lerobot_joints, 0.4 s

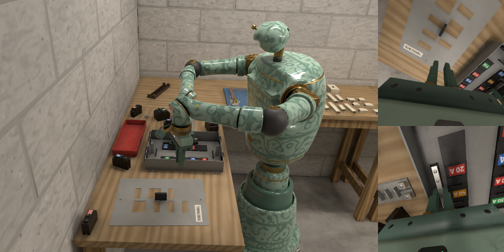R joints 92 21 -96 98 -127 99 60, 464 -53 895, 0 0 -100, 22 98 0, 11. L joints 112 46 -103 82 133 -107 77, 562 307 1013, 0 1 -100, 15 -99 -1, 15. Torso joints 301. Base. Camera 759 1234 1661, -21 -86 -47, -98 21 4
{"right_j1.pos": 92.2, "right_j2.pos": 20.9, "right_j3.pos": -95.8, "right_j4.pos": 97.7, "right_j5.pos": -127.4, "right_j6.pos": 99.3, "right_j7.pos": 59.7, "right_grip.pos": 10, "left_j1.pos": 111.8, "left_j2.pos": 45.9, "left_j3.pos": -103.0, "left_j4.pos": 81.9, "left_j5.pos": 132.8, "left_j6.pos": -106.5, "left_j7.pos": 77.1, "left_grip.pos": 13, "t1.pos": 300.8, "forward.pos": 0.0, "left.pos": 0.0, "turn_left.pos": 0.0}

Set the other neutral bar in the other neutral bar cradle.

{"right_j1.pos": 91.4, "right_j2.pos": 21.1, "right_j3.pos": -96.2, "right_j4.pos": 97.5, "right_j5.pos": -128.1, "right_j6.pos": 98.6, "right_j7.pos": 59.8, "right_grip.pos": 0, "left_j1.pos": 111.8, "left_j2.pos": 45.8, "left_j3.pos": -103.0, "left_j4.pos": 81.7, "left_j5.pos": 132.8, "left_j6.pos": -106.6, "left_j7.pos": 77.0, "left_grip.pos": 13, "t1.pos": 300.7, "forward.pos": 0.1, "left.pos": 0.0, "turn_left.pos": 0.0}
